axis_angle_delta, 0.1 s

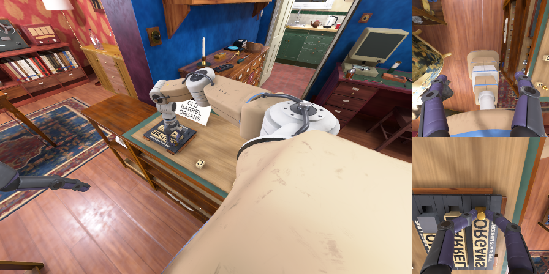R 479 -420 50, 0 0 -100, 4 100 0, 10, tips 0 -13 146, 0 14 147. L 346 30 339, 0 0 -100, 0 -100 0, 126, tips 0 75 146, 0 -74 147. Base. Head -58 45. Camera 63 -71 613, 37 -60 -71, -85 -53 0

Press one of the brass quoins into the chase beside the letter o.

right position: 0.0 -0.1 0.0; rotation: -0.75 0.36 -0.56 0.1; gripper: 0.0; thumb: 0.0 0.1 -0.1; index: 0.0 -0.3 -0.1
left position: 0.0 0.0 0.0
